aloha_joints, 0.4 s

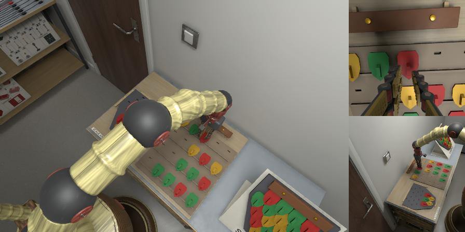R joints 8 42 22 68 -1 54 -7, 697 -91 77, -13 0 -99, 0 -100 0, 20. Torso joints 254. Base. Camera 284 -223 1042, 36 29 -89, 65 -76 2
[0.132, 0.740, 0.392, 1.188, -0.016, 0.944, -0.125, 0.15, 0.254, 0.000, 0.000, 0.000]

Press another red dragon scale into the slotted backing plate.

[0.137, 0.757, 0.395, 1.177, -0.024, 0.926, -0.126, 0.15, 0.254, 0.000, 0.000, 0.000]
